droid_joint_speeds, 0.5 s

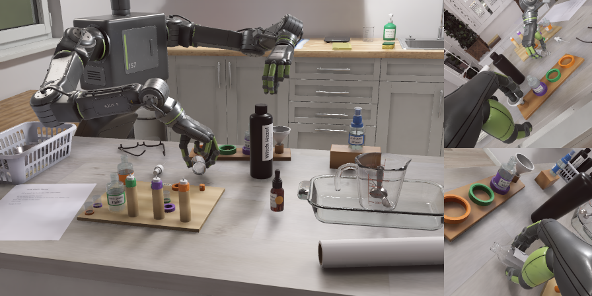R joints 54 52 -48 86 82 -65 -20, 549 -273 33, -3 3 -100, 73 68 0, 30, tips 15 22 124, 24 67 126, 6 67 125, -10 42 56, -22 42 51. L joints 79 29 -63 72 104 -69 -40, 578 58 166, 5 -20 -98, -23 95 -21, 46, tips 15 -16 124, 24 -77 125, 6 -77 125, -10 -41 66, -21 -39 60. Torso joints 420. Base. Camera 1357 -1278 512, -56 76 -32, 81 58 -3

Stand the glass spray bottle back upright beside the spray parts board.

[0.00, -0.01, 0.00, -0.01, -0.01, 0.00, 0.00, 0.84, 0.000, 0.000, 0.000, 0.000, 0.000, 0.000, 0.000, 0.000, 0.000, 0.000, 0.000, 0.000, 0.000, 0.000, 0.000, 0.00, 0.00, 0.00, 0.00, 0.00, 0.00, 0.00, 0.53, 0.000, 0.000, 0.000, 0.000, 0.000, 0.000, 0.000, 0.000, 0.000, 0.000, 0.000, 0.000, 0.000, 0.000, 0.000, 0.000, 0.000, 0.000, 0.000]
